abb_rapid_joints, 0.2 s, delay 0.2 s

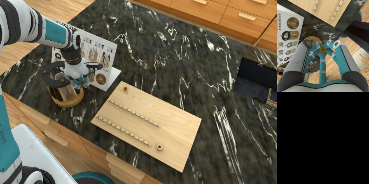R joints -37 23 115 0 42 -130, 440 280 254, 0 -1 -100, -97 23 0, 19, tips 0 -18 146, 17 -6 146, 11 14 146, -10 13 147, -17 -6 147. Torso joints 913. Base. Camera 205 -214 954, 45 32 -83, 66 -75 7
MoveAbsJ [-36.5,22.6,115.5,-0.5,42.2,-129.7], vmax, fine, tool0;
g_MoveTo 18.5;
Set_thumb [0.0,-17.7,145.9];
Set_index [17.2,-5.7,146.2];
Set_middle [10.7,13.9,146.4];
Set_ring [-10.0,13.1,146.6];
Set_little [-16.8,-5.9,146.8];
Set_torso [913.4];
Set_base [0.0,0.0,0.0];

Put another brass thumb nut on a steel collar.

MoveAbsJ [-48.3,26.8,106.0,0.1,47.2,-157.3], vmax, fine, tool0;
g_MoveTo 4.1;
Set_thumb [0.0,-10.9,142.2];
Set_index [6.2,-4.7,141.2];
Set_middle [4.3,6.1,141.2];
Set_ring [-3.9,5.0,141.3];
Set_little [-4.9,-2.6,140.8];
Set_base [0.0,-0.1,0.0];
